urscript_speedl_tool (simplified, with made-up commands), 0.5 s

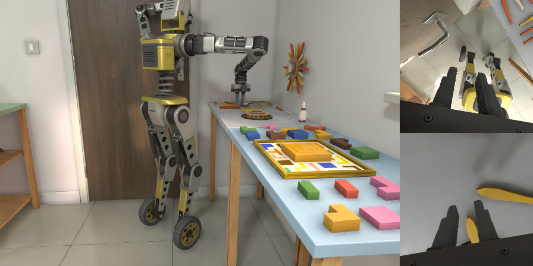R 249 266 1722, 0 100 3, 91 -1 40, 24. L -110 -155 2033, 0 100 0, 71 0 -70, 28. Base. Camera 1145, 0 26 97, 100 0 0

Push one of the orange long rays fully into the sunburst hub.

right: speedl(in_tool([0.238, 0.011, 0.006, -0.03, 0.08, 0.29]), a=5)
right: rq_move(181)
left: speedl(in_tool([0.000, 0.000, 0.000, 0.00, 0.00, 0.00]), a=5)
left: rq_move(189)
set_base([0.000, 0.001, 0.001])
